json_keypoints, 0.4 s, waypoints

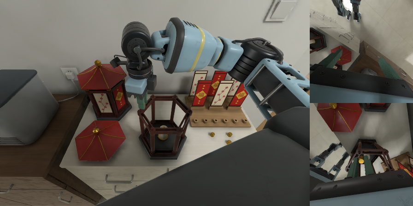R 427 -119 242, 0 -1 -100, 79 -61 1, 17. L 270 227 371, 0 0 -100, 0 100 0, 110. Base. Head -23 46. Camera 109 -30 578, 64 -27 -72, -39 -92 0
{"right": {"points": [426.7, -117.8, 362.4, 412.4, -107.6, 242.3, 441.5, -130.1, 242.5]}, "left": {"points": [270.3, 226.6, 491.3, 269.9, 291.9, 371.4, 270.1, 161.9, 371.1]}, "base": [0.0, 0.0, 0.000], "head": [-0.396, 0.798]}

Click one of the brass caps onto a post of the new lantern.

{"right": {"points": [430.4, -107.7, 352.8, 423.2, -101.9, 232.8, 439.1, -114.2, 232.9]}, "left": {"points": [269.9, 225.9, 491.8, 269.5, 291.2, 371.9, 269.7, 161.2, 371.6]}, "base": [-0.1, -0.1, 0.000], "head": [-0.394, 0.797]}
